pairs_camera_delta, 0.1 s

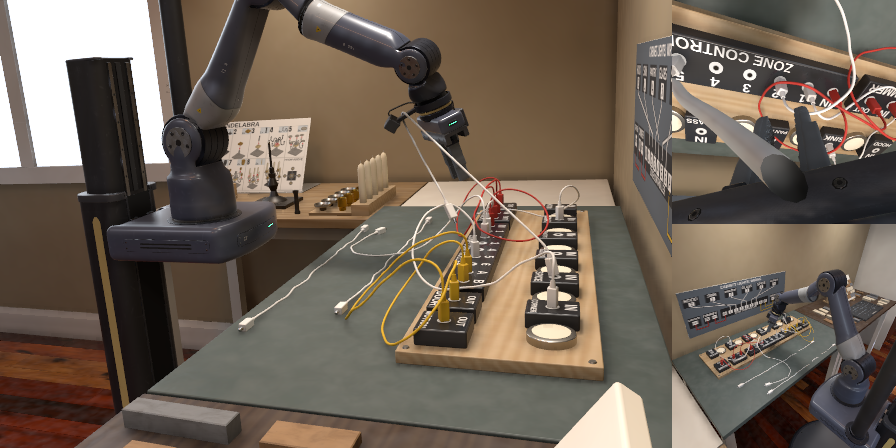R 234 -98 1202, 39 87 31, -25 -22 94, 21. Base. Camera 1187, -7 -97 -22

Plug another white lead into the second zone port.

position x=-16 y=-2 z=+21 rotation rx=-0.7 ry=+11.9 rz=+8.8 | base forward=+0 left=+0 turn_left=+0.0
